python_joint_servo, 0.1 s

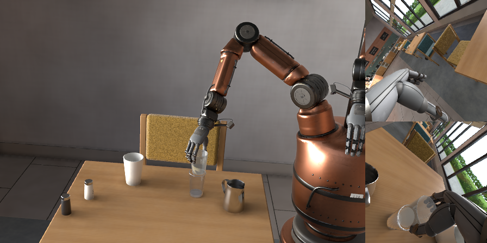R joints 114 37 61 122 -122 9 59, 281 -524 158, 0 0 -100, 95 -31 0, 55, tips 13 6 105, 17 74 105, 3 73 105, -10 69 102. L joints -78 47 -68 97 18 33 10, 505 -32 411, 0 0 -100, -100 0 0, 81, tips 13 10 103, 18 -89 104, 3 -89 105, -11 -90 102. Torso joints 158. Camera 1767 -134 952, -88 -27 -39, -32 95 5
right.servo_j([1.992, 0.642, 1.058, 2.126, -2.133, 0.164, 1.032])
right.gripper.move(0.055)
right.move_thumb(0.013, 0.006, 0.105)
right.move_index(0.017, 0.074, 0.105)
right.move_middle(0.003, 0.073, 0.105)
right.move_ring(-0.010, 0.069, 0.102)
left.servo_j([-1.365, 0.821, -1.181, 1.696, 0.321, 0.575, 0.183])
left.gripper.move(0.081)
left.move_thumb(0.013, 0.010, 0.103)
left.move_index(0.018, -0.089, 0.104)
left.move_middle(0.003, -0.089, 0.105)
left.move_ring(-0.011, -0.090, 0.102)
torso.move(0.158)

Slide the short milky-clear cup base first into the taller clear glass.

right.servo_j([1.989, 0.579, 1.046, 2.133, -2.091, 0.120, 1.031])
right.gripper.move(0.040)
right.move_thumb(0.014, 0.016, 0.104)
right.move_index(0.018, 0.068, 0.105)
right.move_middle(0.003, 0.070, 0.105)
